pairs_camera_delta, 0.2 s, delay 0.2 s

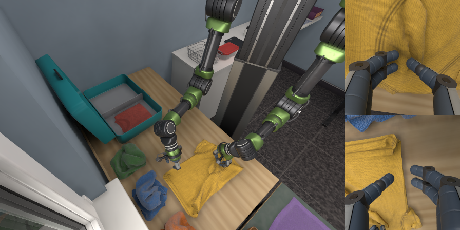R -2 247 912, -3 64 77, -55 -65 52, 26, tips 0 -22 146, 12 21 147, -12 21 147. L 264 256 989, -3 64 77, -73 -54 42, 12, tips 0 15 145, 12 -14 147, -12 -14 147. Base. Camera 942, 3 -64 -77

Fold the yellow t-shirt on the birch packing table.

R: position x=+0 y=+0 z=+0 grip=+1 thumb thumb_x=+0 thumb_y=+0 thumb_z=+0 index index_x=+0 index_y=+0 index_z=+0 middle middle_x=+0 middle_y=+0 middle_z=+0 | L: position x=-18 y=-23 z=+10 rotation rx=+0.1 ry=-0.2 rz=-0.2 grip=+2 thumb thumb_x=+0 thumb_y=+2 thumb_z=+0 index index_x=+0 index_y=-2 index_z=+0 middle middle_x=+0 middle_y=-2 middle_z=+0 | base forward=+0 left=+0 turn_left=+0.0
